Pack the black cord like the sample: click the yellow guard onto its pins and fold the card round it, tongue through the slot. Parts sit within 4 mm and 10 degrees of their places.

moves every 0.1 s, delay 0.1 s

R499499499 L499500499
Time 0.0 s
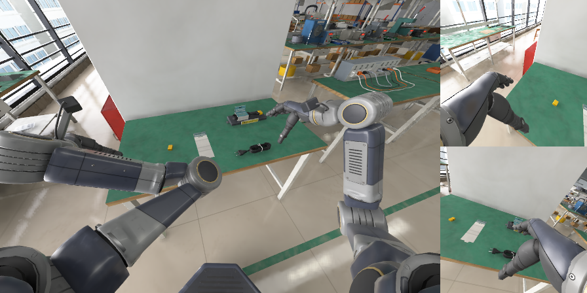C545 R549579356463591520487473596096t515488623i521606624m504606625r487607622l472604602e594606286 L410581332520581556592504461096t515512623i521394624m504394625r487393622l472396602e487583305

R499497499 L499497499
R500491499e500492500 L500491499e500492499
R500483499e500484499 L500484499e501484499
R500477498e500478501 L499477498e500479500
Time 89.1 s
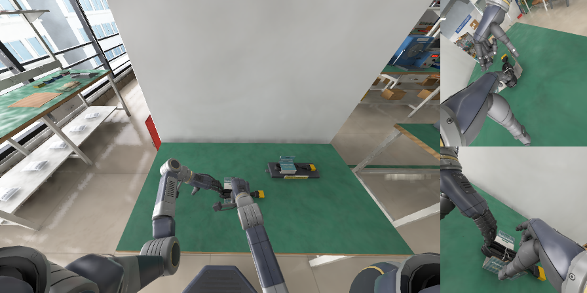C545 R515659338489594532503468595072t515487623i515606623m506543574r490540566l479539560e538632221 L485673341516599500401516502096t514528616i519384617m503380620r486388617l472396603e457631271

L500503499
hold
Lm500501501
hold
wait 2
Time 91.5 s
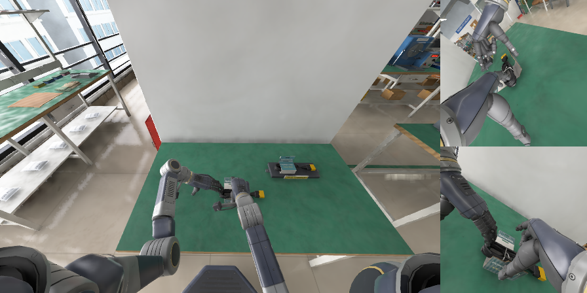C545 R515659339489594533503468595072t515487623i515606623m506543574r490540566l479539560e540633224 L485673341516599500401516502096t514528616i519382616m503376618r486388617l472396603e457631271

R500497518
R500500519
R501504518
R501506516t501501500e540500535
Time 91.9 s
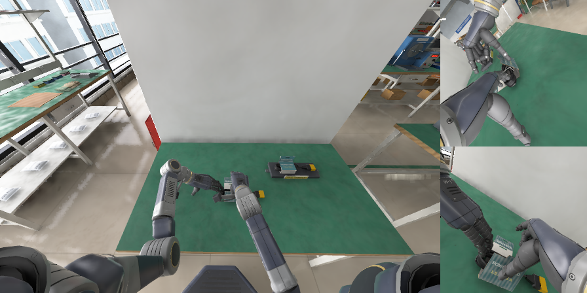C545 R515659348489594532503468595073t515487623i515606623m506543574r490540566l479539560e555636238 L485673341516599500401516502096t514528616i518382616m503376618r486388617l472396603e457631271

R501506513e531498529
R501504508e518498518
hold
R499500499
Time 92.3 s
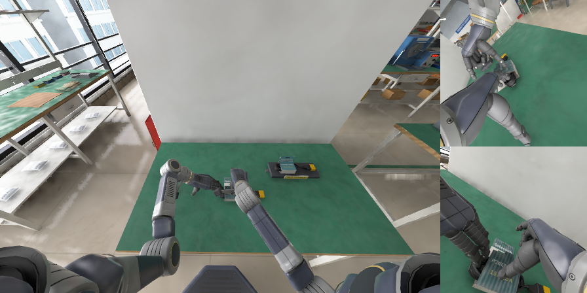C545 R515661352489594532504468595072t516488623i515606623m506543574r490540566l479539560e563636246 L484673341516599500401516502096t514528616i518382616m503376618r486388617l472396603e457631270

R499500499t499501500
hold
Rt500501500
Rt500502500
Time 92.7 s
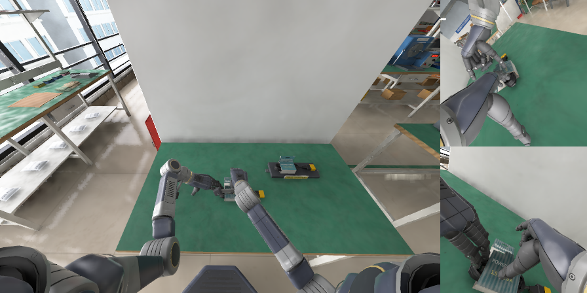C545 R515661352489594532503468595071t515488623i515606623m506543574r490540566l479539560e564636246 L484673341516599500401516502096t514528616i518382616m503376618r486388617l472396603e457631271

hold
Rt500502500
Rt500503501 Lm500501500
Rt501503501 Lm500501500
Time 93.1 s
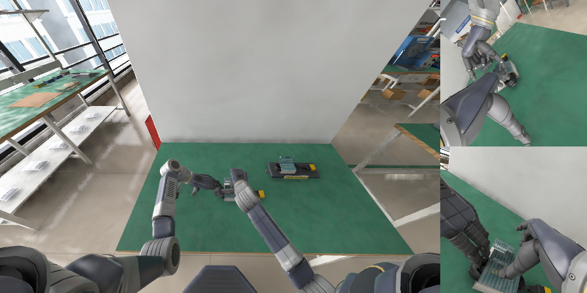C545 R515661352489594532503468595069t515490623i515606623m506543574r490540566l479539560e564636246 L484673341516599500401516502096t514528616i518382616m503376618r486388617l472396603e457631271

Lm500500501
Lm500500501
hold
Lm500501500
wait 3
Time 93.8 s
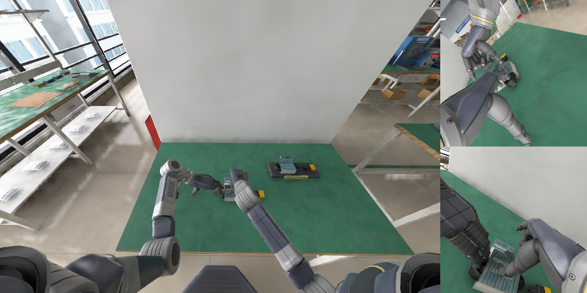C545 R515661352489594532503468595067t516493623i515606623m506543574r490540566l479539560e563636246 L484673341516599500401516502096t514528616i518382616m503376618r486388617l472396603e457631271

Rt500501500
Rt500502501
Rt500501500
Rt500501500
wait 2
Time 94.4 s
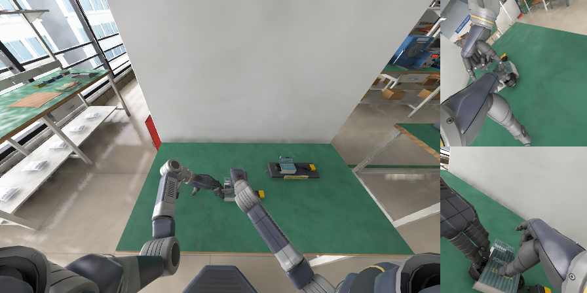C545 R515661352489594532503468595066t516493623i515606623m506543574r490540566l479539560e563636246 L484673341516599500401516502096t514528616i518382616m503376618r486388617l472396603e457631271

hold
hold
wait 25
R500503498
R500506497 L500499499
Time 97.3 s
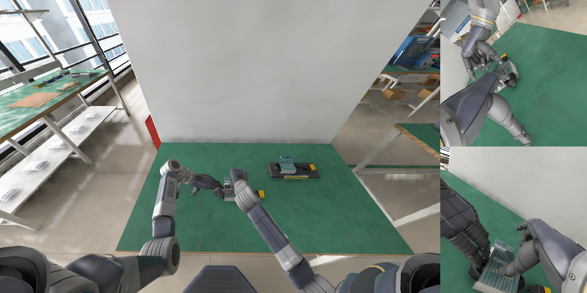C545 R515661352489594532503468595066t516494623i515606623m506543574r490540566l479539560e563636246 L484673341516599500401516502096t514528616i518382616m503376618r486388617l472396603e457631271

R500508498 L500493499e504499501
R501507499 L502488497500498501500
R501504499 L507489492500490501500
L512494486500481501500
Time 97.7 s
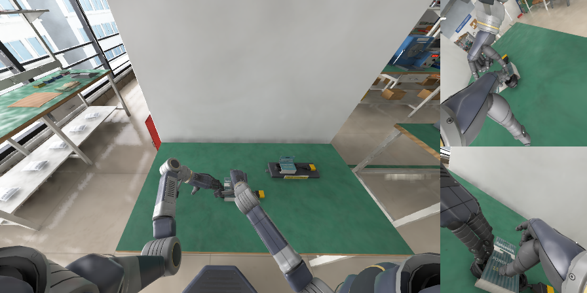C545 R515663352489594532503468595065t516495624i515606623m506543574r490540566l479539560e562636244 L485670340515599500401515499096t514528616i518382616m503377618r486388617l472396603e458632267

Rt500499500 L515496482500476502500
Rt500500501 L515497481499475502500
Rt500499500 L511501486500481501500
L506505493500490500500
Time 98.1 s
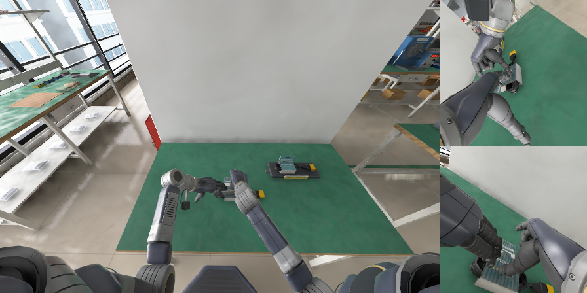C545 R515663352489594532503468595064t517496624i515606623m506543574r490540566l479539560e562636245 L491669333511599504407512466096t514528616i518382615m503377618r486388617l472396603e453636250

L502508497500496500500
L500508499
Rt499500500
hold
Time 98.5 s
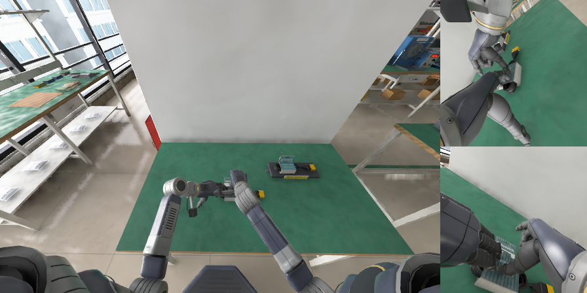C545 R515663352489594532503469595064t517495624i515606623m506543574r490540566l479539560e562636245 L492672332511599505409512460096t514528616i518382615m503377618r486388617l472396603e452636248

hold
L500500499
Rt499499500
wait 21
Rt498499500
hold
hold
hold
hold
L500500499
Rt499499499
hold
hold
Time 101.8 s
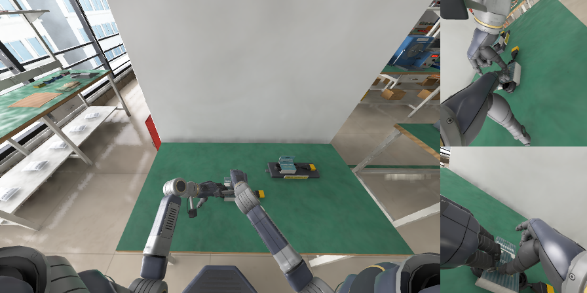C545 R515663352489594532503469595064t516496624i515606623m506543574r490540566l479539560e562636245 L492672332511599505409512460096t514528616i518382615m503376618r486388617l472396603e452636248

hold
Rt499499500
hold
hold
Rt499500500
Rt499499500
Rt499500500
hold
hold
hold
hold
hold
hold
hold
hold
hold
hold
Rt500499500
hold
hold
hold
hold
hold
hold
hold
hold
hold
hold
hold
Rt501500500
hold
hold
hold
hold
hold
hold
hold
hold
Rt501499500
hold
hold
hold
hold
hold
hold
hold
hold
hold
hold
hold
hold
Rt501500500
hold
hold
hold
hold
Rt502499500
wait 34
L500500498
R499503498 L500500497
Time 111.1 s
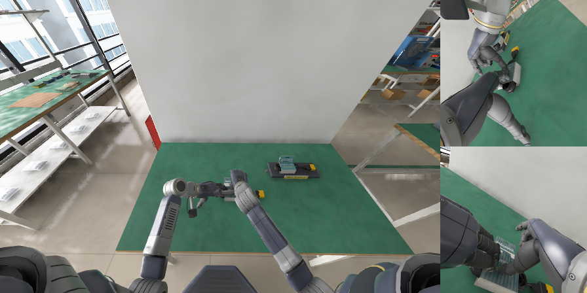C545 R515663352489594532503468595064t517496624i515606623m506543574r490540566l479539560e562636245 L492672332511599505409512460096t514528616i518382615m503376618r486388617l472396603e452636247

L500500498498500503500
R499503498 L500500499497500506500
L500500499497500507500
L499501499497500507500m500501501
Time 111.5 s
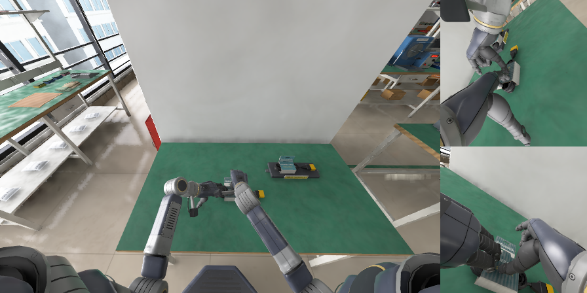C545 R516663352489594532503468595062t517497624i515606623m506543574r490540566l479539560e561636244 L492671332506600503409506460096t514528616i518382615m503375617r486388617l472396603e453636249

hold
L500504499
hold
hold
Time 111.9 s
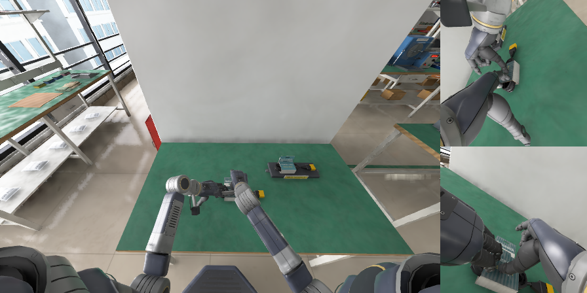C545 R516663352489594532503468595062t517497624i515606623m506543574r490540566l479539560e561636244 L491671332503600502409504460096t514528616i518382615m503373616r486388617l472396603e453636250

hold
Lm500501501
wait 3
Lm500502501
Lm500501501
hold
hold
Li500499499
Li500498499
Li500498499m500503502
Li499499499m500502501
hold
Li500500499
hold
hold
Lr500501500
